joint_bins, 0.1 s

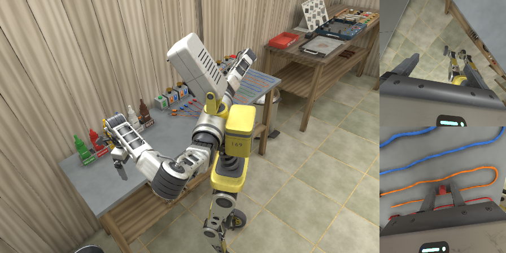R joints 57 111 -102 100 96 -47 107, 167 -581 16, -1 0 -100, -85 53 1, 36. L joints 3 122 22 119 130 -93 36, 302 317 361, 0 0 -100, 0 -100 0, 110. Torso joints 482. Base. Camera -164 851 1095, 28 -71 -65, -95 -29 -9

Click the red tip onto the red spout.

128 128 128 128 129 128 127 83 128 128 128 128 128 128 128 255 128 128 128 128
